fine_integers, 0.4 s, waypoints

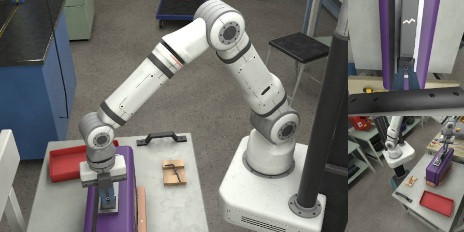R 404 398 973, -1 0 -100, -81 -59 1, 9. Base. Camera -68 1035 1793, 32 -74 -59, -92 -39 -2
40405,39821,97276,27993,-14185,-98,864,0,0,0

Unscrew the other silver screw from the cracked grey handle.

40186,39403,97262,31255,-3263,-112,2364,0,0,-5
